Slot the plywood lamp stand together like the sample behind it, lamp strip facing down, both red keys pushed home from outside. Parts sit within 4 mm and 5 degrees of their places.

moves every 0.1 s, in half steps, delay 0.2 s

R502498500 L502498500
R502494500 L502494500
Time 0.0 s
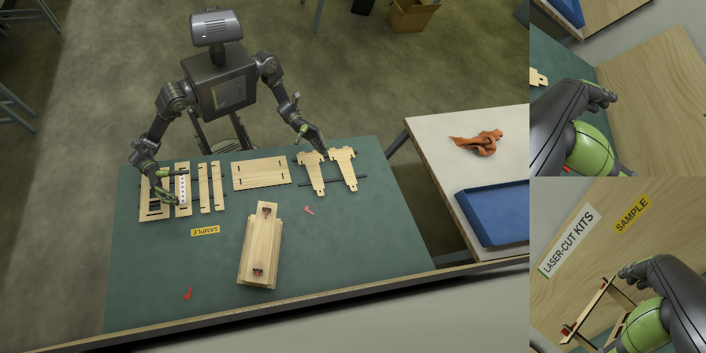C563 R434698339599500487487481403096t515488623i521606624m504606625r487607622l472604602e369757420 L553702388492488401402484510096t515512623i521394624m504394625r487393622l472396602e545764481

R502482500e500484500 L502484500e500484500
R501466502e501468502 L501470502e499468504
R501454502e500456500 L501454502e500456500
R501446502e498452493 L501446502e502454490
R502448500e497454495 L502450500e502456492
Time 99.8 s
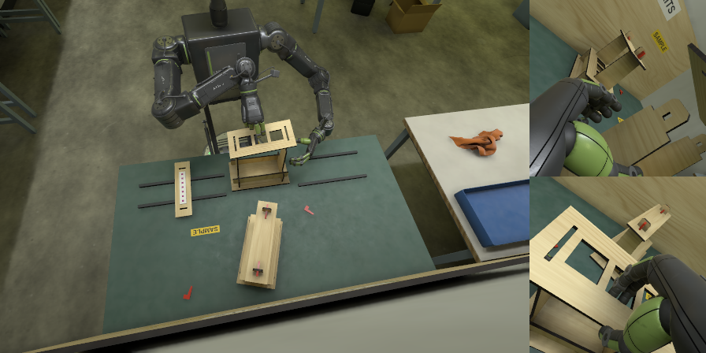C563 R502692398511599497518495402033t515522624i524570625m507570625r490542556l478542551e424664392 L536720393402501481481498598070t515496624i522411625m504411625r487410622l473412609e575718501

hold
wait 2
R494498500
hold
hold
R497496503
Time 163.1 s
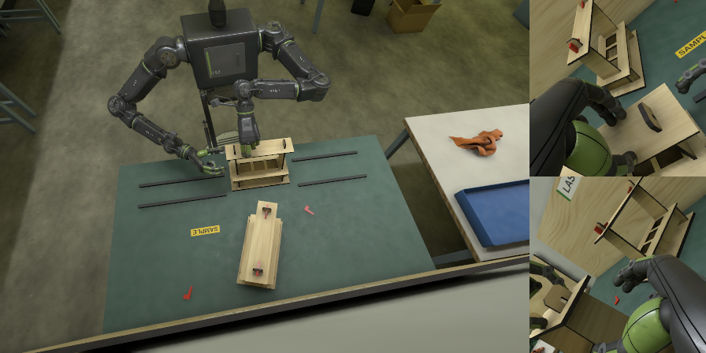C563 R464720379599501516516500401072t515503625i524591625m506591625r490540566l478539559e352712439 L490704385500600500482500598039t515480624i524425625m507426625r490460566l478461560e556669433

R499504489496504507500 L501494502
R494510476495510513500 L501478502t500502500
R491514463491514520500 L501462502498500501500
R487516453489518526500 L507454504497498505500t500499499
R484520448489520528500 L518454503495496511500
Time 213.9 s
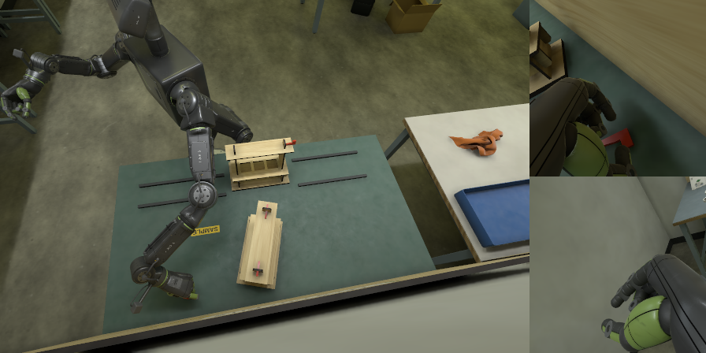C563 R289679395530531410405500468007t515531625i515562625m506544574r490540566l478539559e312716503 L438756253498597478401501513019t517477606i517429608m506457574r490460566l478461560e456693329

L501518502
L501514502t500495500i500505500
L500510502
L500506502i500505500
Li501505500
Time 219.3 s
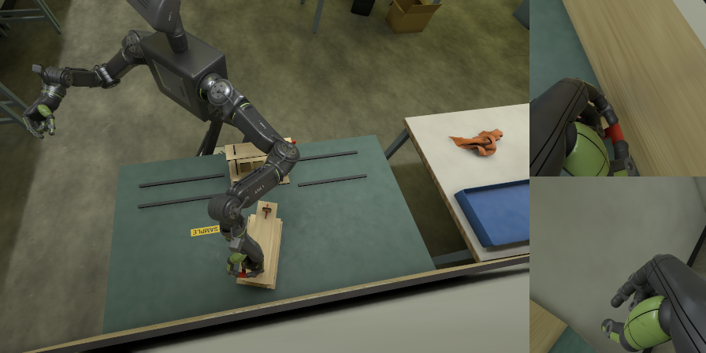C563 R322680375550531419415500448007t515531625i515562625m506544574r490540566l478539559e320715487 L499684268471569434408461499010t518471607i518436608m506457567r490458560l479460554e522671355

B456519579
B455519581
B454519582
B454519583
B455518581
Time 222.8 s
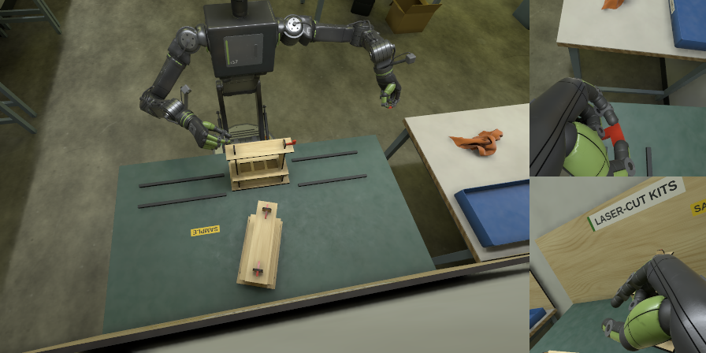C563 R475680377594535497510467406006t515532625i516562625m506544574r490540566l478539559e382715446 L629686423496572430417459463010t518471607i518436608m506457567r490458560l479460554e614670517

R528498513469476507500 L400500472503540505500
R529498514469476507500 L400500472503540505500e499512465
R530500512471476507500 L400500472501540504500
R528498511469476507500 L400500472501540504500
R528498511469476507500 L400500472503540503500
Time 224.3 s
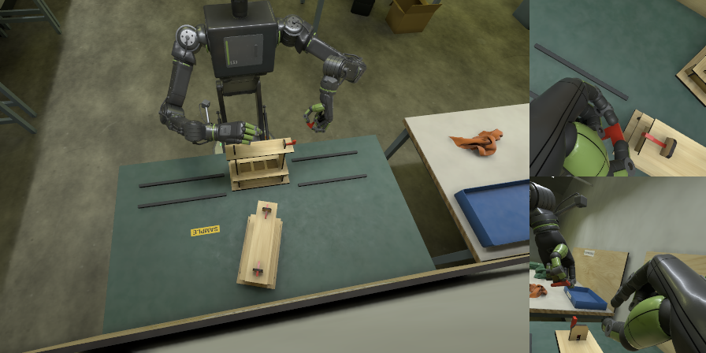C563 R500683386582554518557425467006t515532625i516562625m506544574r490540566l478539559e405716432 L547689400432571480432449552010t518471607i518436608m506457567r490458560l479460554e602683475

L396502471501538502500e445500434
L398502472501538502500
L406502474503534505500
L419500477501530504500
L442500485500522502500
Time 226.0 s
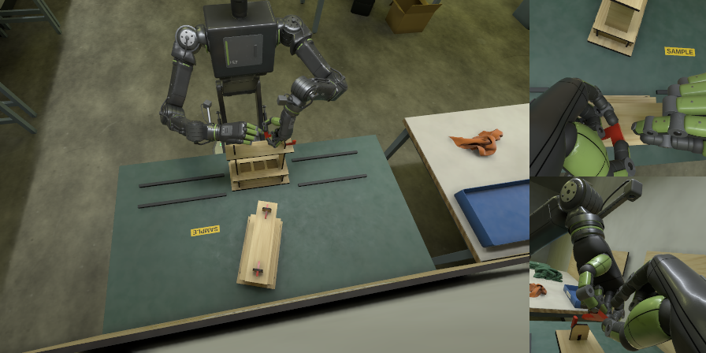C563 R501684386582554518557425467006t515532625i516562625m506544574r490540566l478539559e406716432 L509690390427566518468444576010t518471607i518436608m506457567r490458560l479460554e578683449

hold
R503498505499500498500
R506502508495500495500
R512506509493500494500
R518508511493500494500
R522510510495500495500
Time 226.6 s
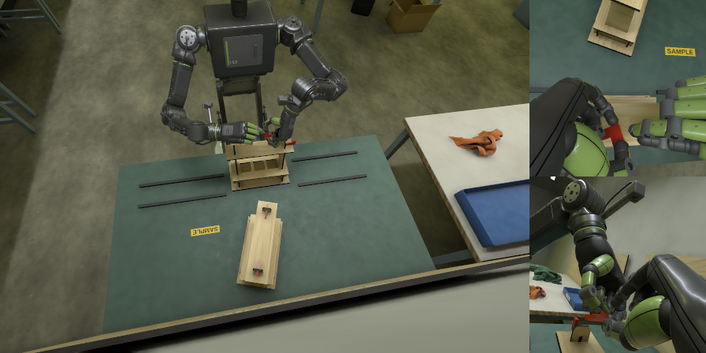C563 R502685387583553517555423468006t515532625i516562625m506544574r490540566l478539559e407717433 L509690390427566518468444576010t518471607i518436608m506457567r490458560l479460554e578683449

R522512510t500506500i500496500
R515508506499500498500
R507502504t500506500i501495500
Rt500506500i501495500
Rt500504500i501495500
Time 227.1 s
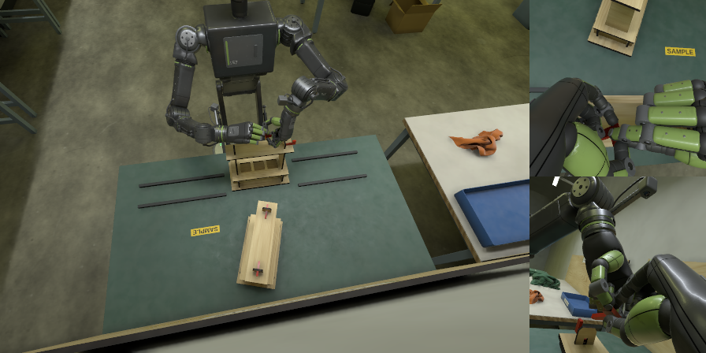C563 R507687388585550515552420471000t515537625i516559626m506544574r490540566l478539559e411721435 L509690390427566518468444576010t518471607i518436608m506457567r490458560l479460554e578683449

Rt500500499i500494500
Rt500504499i500496499
Rt500509497i501493497r500500499
Rt501515496i502489495m500500497r500500497l501500497
Rt501518494i502488494
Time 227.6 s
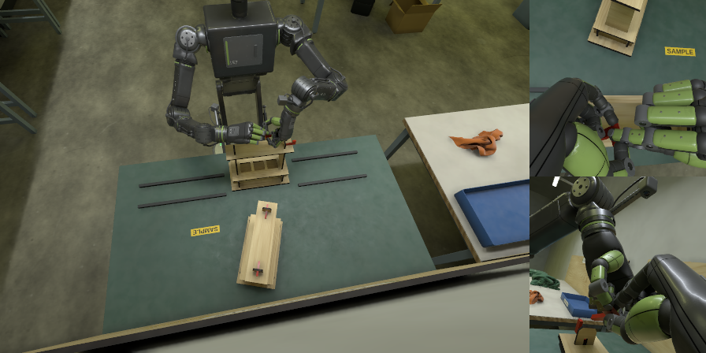C563 R507687388585550515552420471000t515538625i516555627m506544574r490540566l478539559e411721435 L509690390427566518468444576010t518471607i518436608m506457567r490458560l479460554e579683449

Ri502487494m500500497r500500497
Rt501515494m500500497r500500497l501501498 Lt499499499i500502500
Rt502514495m500500497l501501498 Lt499500500i500501500
Rm500500497r500500497l500500498 Lt500501500i500499500
Rm500500497r500500497l500500498 Lt500504501i500497500
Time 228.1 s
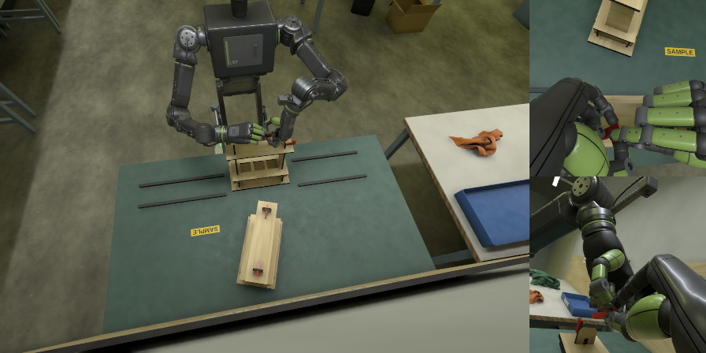C563 R507687388585550515552420471000t515541624i516556626m506544570r490540562l479540556e411721435 L509690390427566518468444576010t518471607i518436608m506457567r490458560l479460554e579683449

Lt499505500i499494500
Rm500500497r500501497l500501498 Lt499507501i499493500m500500503r500500502l500500502
Lt499503500m500500505r500502503l500501503
Rm500500497l500501498 Lt500501499i500498500m500500505r500502503
Lr500501503l500501502
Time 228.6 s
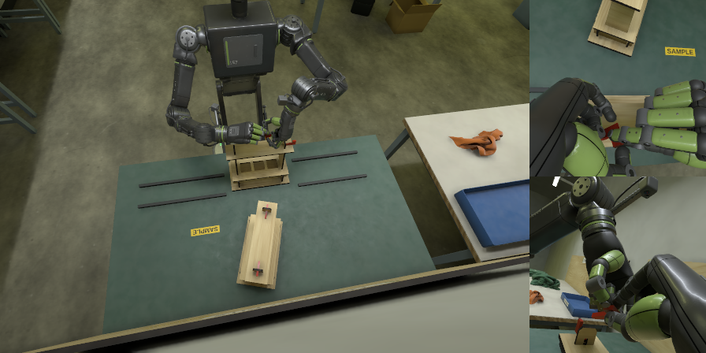C563 R507687388585550515552420471000t515541624i516556626m507544565r490540558l479541552e411721435 L509690390427566518468444576020t517478607i517429608m506457569r490459561l479460555e578683449

Rm500501498r499501499l500501499 Lm500500502l500500502
Lr500500502
hold
Rt501513495r500502500 L501498502r500500501l500500501
L506492500
L513486499
R498498501502502500500 L521476497499500498500
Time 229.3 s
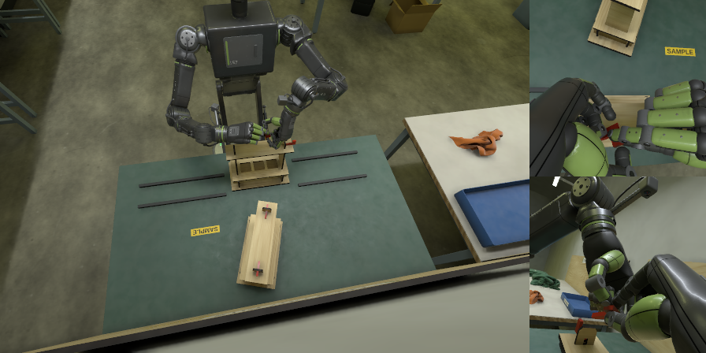C563 R507687388585550515552420471000t515541624i516556626m507545562r490542556l478542551e411721435 L509690390427566518468444576021t517478606i517428608m506457574r491460565l479461559e578683449

R493498502506504500500 L528472495497502495500
R483498502513508499500 L525474492494504490500
R475496502519512499500 L516480494489506485500
R467496502527516499500 L503488495483508477500
R463496501530518497500 L495494495480510472500
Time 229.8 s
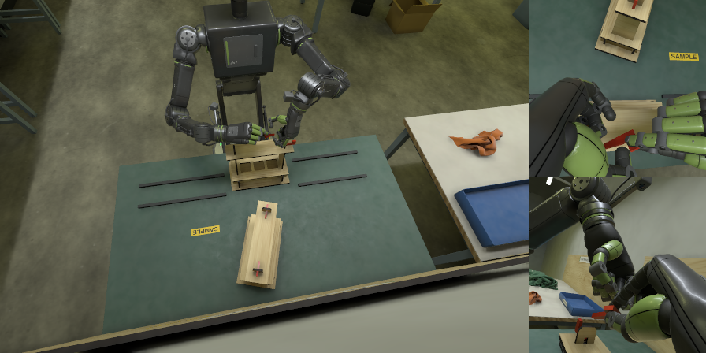C563 R506687388586549515551421465000t515541624i516556626m507545562r490543556l478542551e409721436 L515685388430569518467446578021t517478606i517428608m506457574r491460566l478461560e580679449

R461496500532520496500 L491500496479512470500
R461494500532520496500 L491500496479512470500
R461496500532520498500 L491500496478510472500
R463496501533520498500 L493500496478510472500
R463496501533520498500 L493502496479510470500
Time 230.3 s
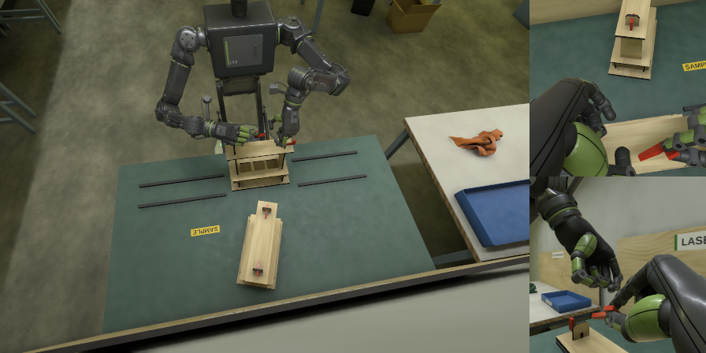C563 R496687388589543513541434437000t515541624i516556626m507545562r490543556l478542551e396721441 L515685386451586510465469588021t517478606i517428608m506457574r491460566l478461560e578674447

R463496501532520496500 L493500496479510470500
R461498500532520498500 L492500498479512470500
R457500499532520498500 L492502498478512472500
R451508498531522500500 L492502498478510472500
R446514494529524501500 L493504496480510472500
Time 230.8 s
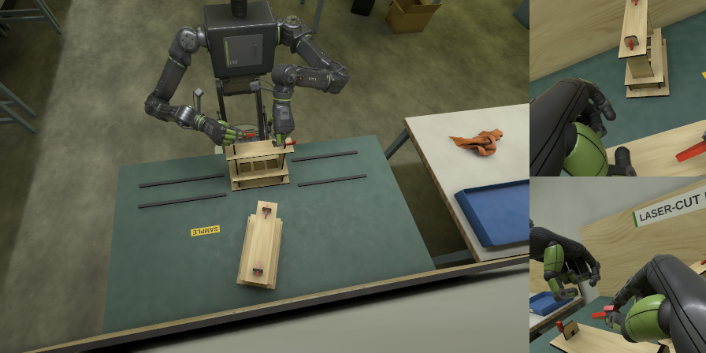C563 R485686387592539508526456414000t515541624i516556626m507545562r490543556l478542551e385718447 L514686383477597496469496595021t517478606i517428608m506457574r491460566l478461560e576670446

R440518491528526503500 L492508498482510473500
R439524488526526503500 L494514499483510477500e497492497
R437526488526526503500 L496522499486508482500
R440524491526526503500 L502526500490504489500
R454522492522522504500 L501522502
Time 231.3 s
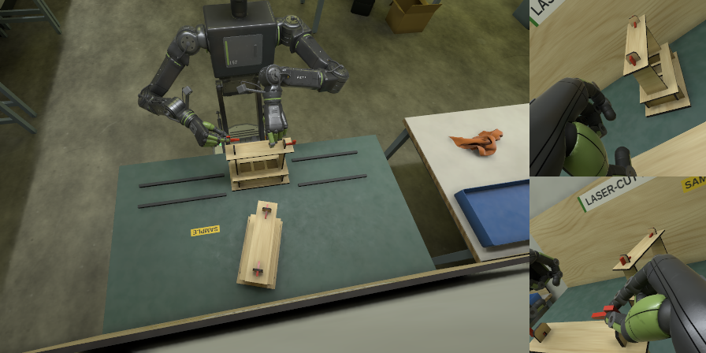C563 R468692383592539496503483402000t515541624i516556626m507545562r490543556l478542551e375717457 L512689381502598479482521596021t517478606i517428608m506457574r491460566l478461560e574668445

R470526494518518503500 L501518502
R492524498512512503500 L502508500500500500500
R507520504506506501500
R515514506502502500500
R513510505
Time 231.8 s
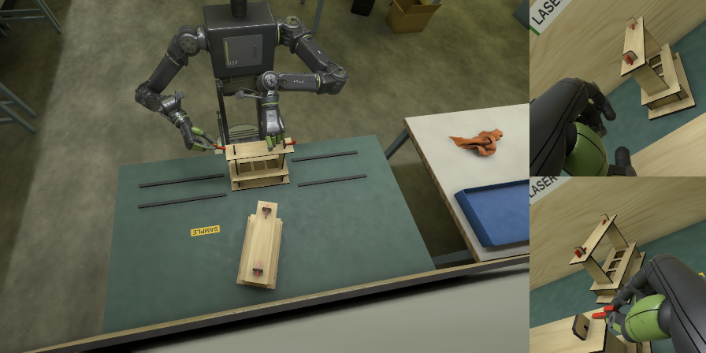C563 R459698381590542488487499401000t515541624i516556626m507545562r490543556l478542551e373717460 L512694381505597476484524596021t517478606i517428608m506457574r491460566l478461560e574670445

hold
hold
R503498503
hold
hold
R501496502 Lt501501504i499497506
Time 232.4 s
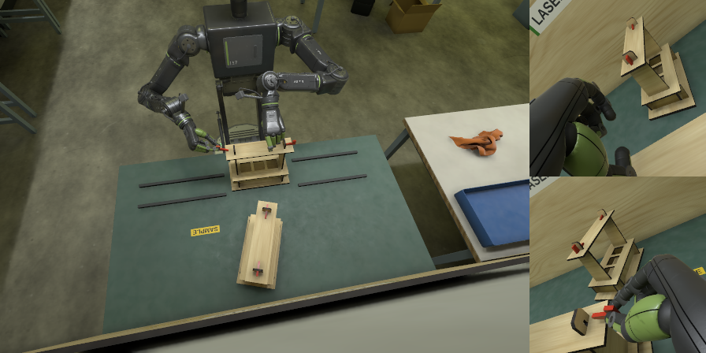C563 R461701382590542487486500401000t515541624i516556626m507545562r490543556l478542551e375719460 L512694381505597476484524596021t517478606i517428608m506457574r491460566l478461560e574670445

Lt501510513i498486514
Rt502512496i503485494 Lt501522517i498474515
Lt500530512i500472508
Lt499523504
Lt498512499i501493499
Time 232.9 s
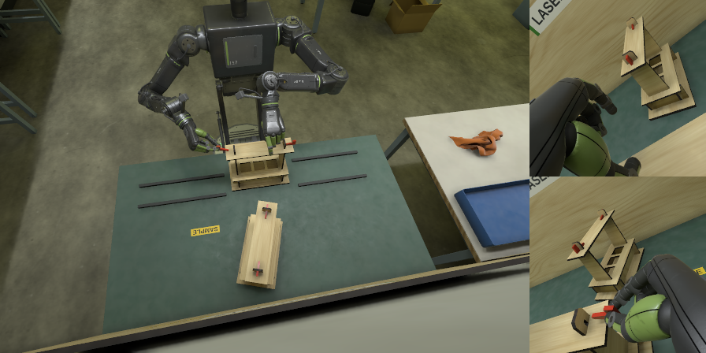C563 R461701382590542487486500401000t515540624i516556626m507545562r490543556l478542551e375719460 L512694381505597476484524596048t518494622i514407624m506457574r491460566l478461560e574670445

Lt498504499
hold
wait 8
Rt503513496
hold
hold
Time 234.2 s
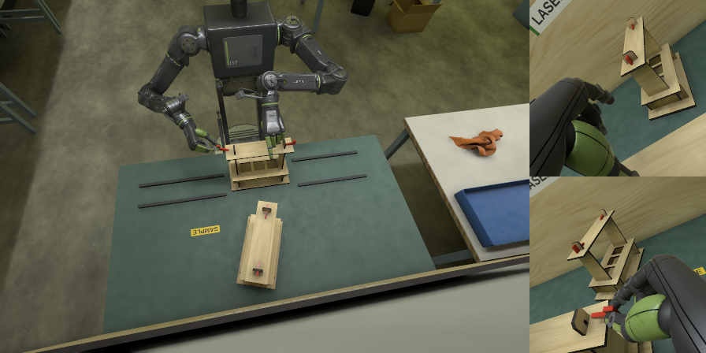C563 R461701382590542487486500401000t515540625i517556626m507545562r490543556l478542551e375719460 L512694381505597476484524596071t516512623i515395623m506457574r491460566l478461560e574670445

hold
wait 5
R503498503502502500500 L501502504t499490501i499518502
R505500503 L502506507t499489501i499519502
R507500504504502501500 L502510509t500486501i500516501
R509502504508504502500 L501514513500498500500t500489500i500512500
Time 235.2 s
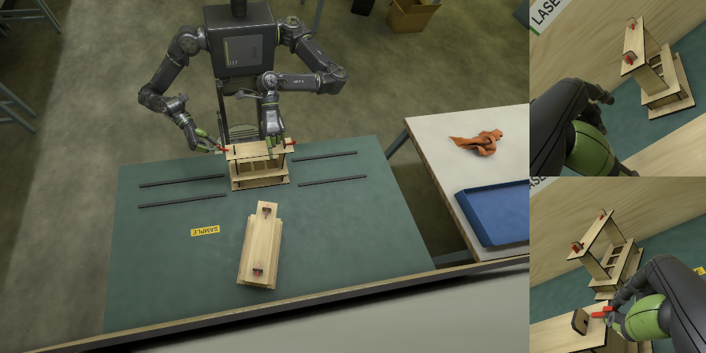C563 R461701382590543487485501401000t515540625i517556626m507545562r490543556l478542551e375719460 L512694381505597476484524596067t515509624i515399624m506457574r491460566l478461560e574670445

R511502505510506502500 L501518513t500489500i500512500
R511502505510508502500 L501518511t500488500i500512500
R511502505510506502500 L501514511500500502500t500489500i500512500
R509502504508504502500 L500510508t500490500i500505500
R507502504505504503500 L501504504t500491500i500505500
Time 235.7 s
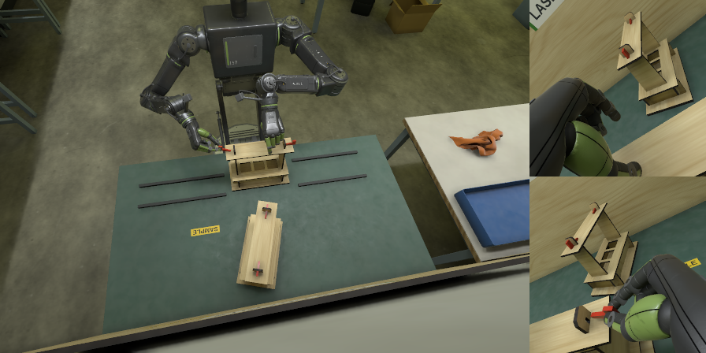C563 R463702382588545486481507402000t515540625i517556626m507545562r490543556l478542551e378721458 L512698383505597476483524595035t515490625i515424625m506457574r491460566l478461560e575673445

R507500504 Lt500491500
R505498503502500500500 Lt501498499i501507499m500500499l501500499
R501498502 Lt500497500i500501500m500500501l501500500
Lt500497499i500503499m500499500
Lt500494499i500504499m500500498r500499498l500500498
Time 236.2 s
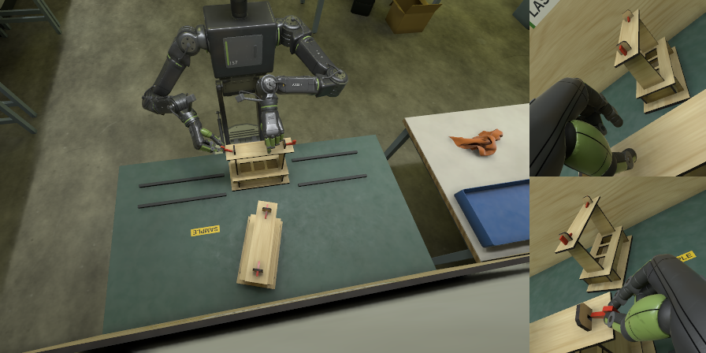C563 R465703382587547486479512403000t515540625i517556626m507545562r490543556l478542551e380721455 L512700384504597476483524595016t515477624i515434625m506457573r491460566l479461559e575674446

Lt500499500i500501500m500499500r499500500l499500500
Lt500497500i500503500m500500499r499499499l500500499
L501500502t500501501i500496501m500500502r500500502l500500501
L501502502r500500501
L501508504
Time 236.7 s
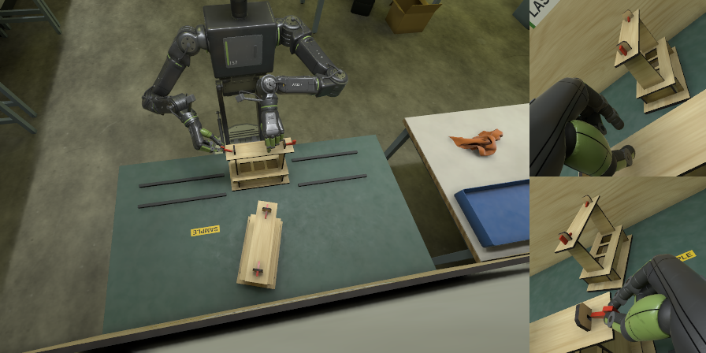C563 R465703382587547486479512403000t515540625i517556626m507545562r490543556l478542551e380721456 L512700384504597476483524595011t515472624i515437625m506456573r490460565l479461559e575674446

L501512504
L503514503
L503512503
L501508502
hold
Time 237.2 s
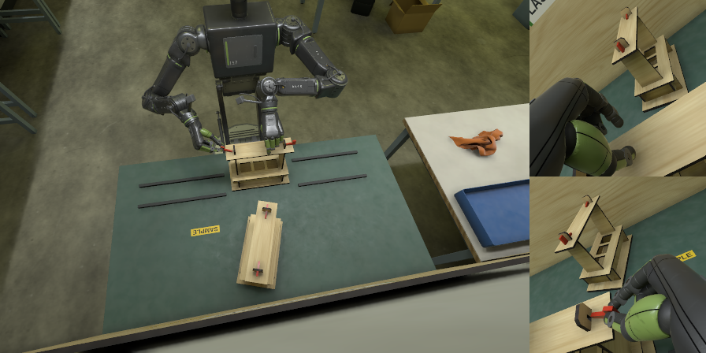C563 R465703382587547486479512403000t515540625i517556626m507545562r490543556l478542551e380721456 L512703384504597476483524595014t515473625i516433626m506456574r490460566l479461559e576676446

Rt504514495
L502506500t500502500
hold
hold
hold
